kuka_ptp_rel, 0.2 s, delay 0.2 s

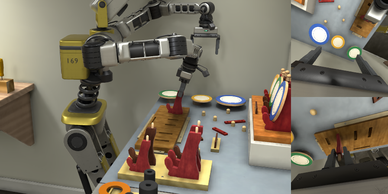R joints 95 -8 -106 69 -63 77 82, 383 113 125, -25 6 -97, -20 -98 -1, 23. L joints 121 44 -114 81 -68 92 122, 501 280 291, 0 0 -100, -100 0 0, 110. Torso joints 437. Base. Camera 296 -1525 640, -5 95 -31, 100 5 0

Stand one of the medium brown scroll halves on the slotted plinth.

R: PTP_REL {A1 1.86, A2 3.11, A3 0.98, A4 2.47, A5 0.73, A6 1.38, A7 -0.31}
R: GRIP(29.1)
L: PTP_REL {A1 0.00, A2 -0.08, A3 0.01, A4 -0.03, A5 0.01, A6 0.02, A7 0.04}
